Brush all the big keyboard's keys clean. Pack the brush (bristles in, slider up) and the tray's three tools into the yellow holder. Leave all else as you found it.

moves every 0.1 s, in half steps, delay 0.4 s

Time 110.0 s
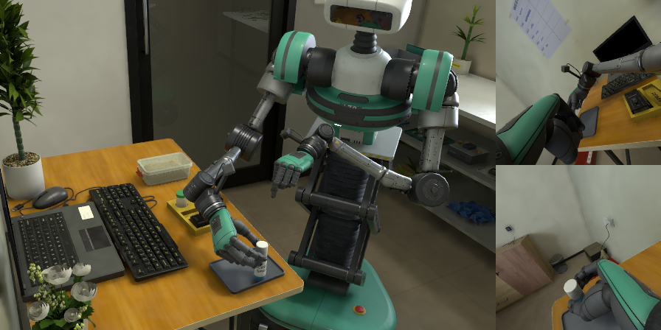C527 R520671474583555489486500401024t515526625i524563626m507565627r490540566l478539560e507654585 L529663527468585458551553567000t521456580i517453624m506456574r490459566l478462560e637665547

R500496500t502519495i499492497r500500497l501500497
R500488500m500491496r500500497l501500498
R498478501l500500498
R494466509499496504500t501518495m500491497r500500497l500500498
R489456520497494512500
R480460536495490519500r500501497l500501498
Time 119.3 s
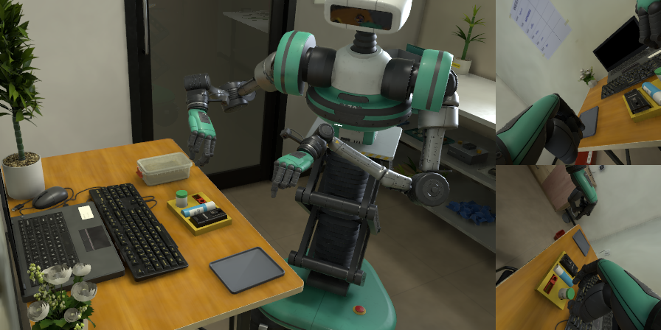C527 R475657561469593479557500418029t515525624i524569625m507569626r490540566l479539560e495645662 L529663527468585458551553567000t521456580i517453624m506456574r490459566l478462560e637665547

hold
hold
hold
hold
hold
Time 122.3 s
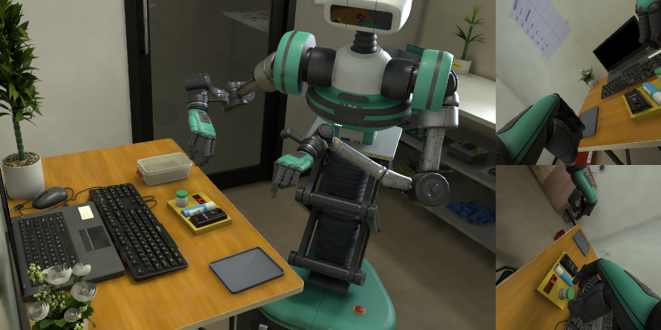C527 R475657561469593479557500418029t515525624i524569625m507569626r490540566l479539560e495645662 L529663527468585458551553567000t521456580i517453624m506456574r490459566l478462560e637665547

hold
hold
hold
hold
hold
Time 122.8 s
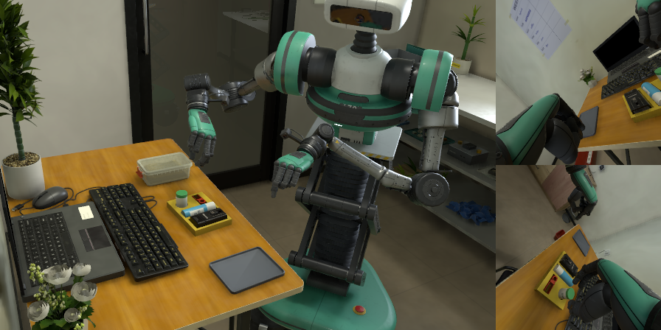C527 R475657561469593479557500418029t515525624i524569625m507569626r490540566l479539560e495645662 L529663527468585458551553567000t521456580i517453624m506456574r490459566l478462560e637665547

hold
hold
hold
hold
hold
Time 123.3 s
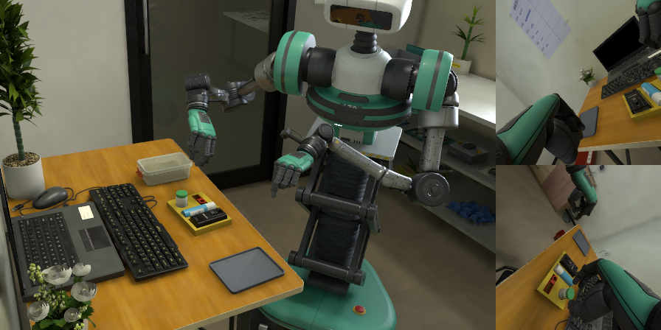C527 R475657561469593479557500418029t515525624i524569625m507569626r490540566l479539560e495645662 L529663527468585458551553567000t521456580i517453624m506456574r490459566l478462560e637665547

hold
hold
hold
hold
hold
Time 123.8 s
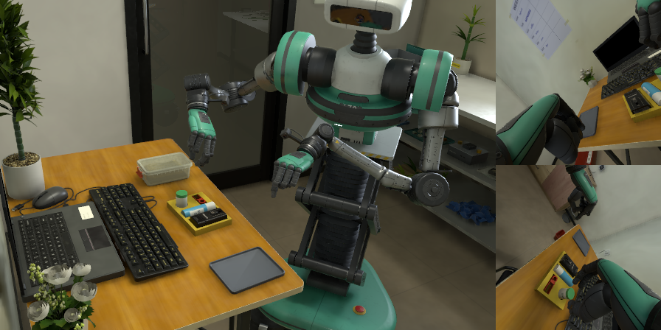C527 R475657561469593479557500418029t515525624i524569625m507569626r490540566l479539560e495645662 L529663527468585458551553567000t521456580i517453624m506456574r490459566l478462560e637665547

hold
hold
hold
hold
hold
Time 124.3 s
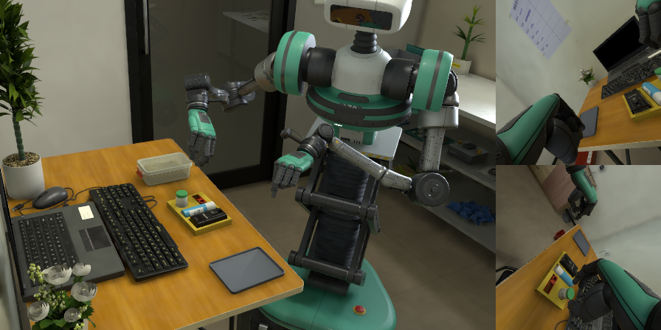C527 R475657561469593479557500418029t515525624i524569625m507569626r490540566l479539560e495645662 L529663527468585458551553567000t521456580i517453624m506456574r490459566l478462560e637665547

hold
hold
hold
hold
hold
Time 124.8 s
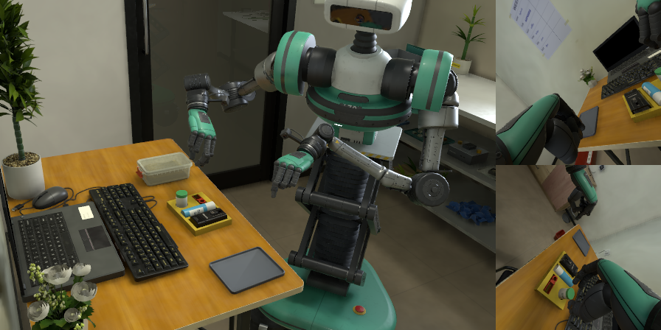C527 R475657561469593479557500418029t515525624i524569625m507569626r490540566l479539560e495645662 L529663527468585458551553567000t521456580i517453624m506456574r490459566l478462560e637665547

done
